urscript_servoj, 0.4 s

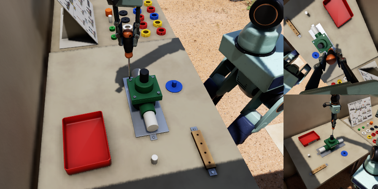R joints 60 35 71 93 -33 76 -44, 506 -88 275, 1 1 -100, 87 -49 0, 32. Torso joints 346. Base. Camera 726 516 717, -27 -62 -74, -92 40 1
servoj([1.0424, 0.6082, 1.2365, 1.6309, -0.5840, 1.3251, -0.7758])
rq_move(195)
set_torso([0.346])
set_base([0.000, 0.000, 0.0000])

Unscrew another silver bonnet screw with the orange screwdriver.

servoj([0.9354, 0.4895, 1.0182, 1.6289, -0.4263, 1.2651, 0.0002])
rq_move(210)
